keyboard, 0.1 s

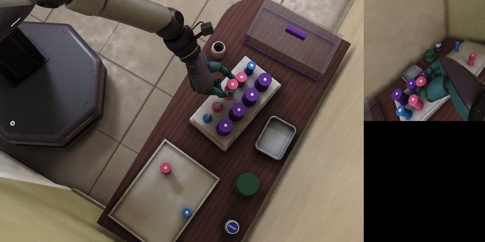R 132 1300 326, 76 64 -5, -6 0 -100, 14, tips 16 26 124, 15 65 125, 6 45 63, -10 42 56, -22 42 51. Base. Camera 1463, 0 98 17, 100 0 0

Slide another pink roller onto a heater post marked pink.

> d1 f5 x14
